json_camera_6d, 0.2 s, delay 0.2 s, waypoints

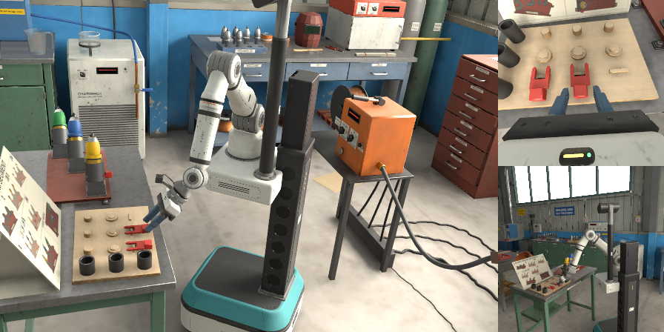R -333 190 1682, -72 68 14, -27 -46 85, 46. Base. Camera 999, 8 -89 -45
{"arm": {"position": [-0.333, 0.190, 1.682], "rotation": [-0.641, -0.568, -0.516, -0.273, -0.460, 0.845], "gripper": 0.046}, "base": [0.000, 0.000, 0.000]}

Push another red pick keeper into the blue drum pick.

{"arm": {"position": [-0.337, 0.200, 1.686], "rotation": [-0.641, -0.569, -0.515, -0.273, -0.459, 0.846], "gripper": 0.046}, "base": [0.001, 0.000, 0.000]}
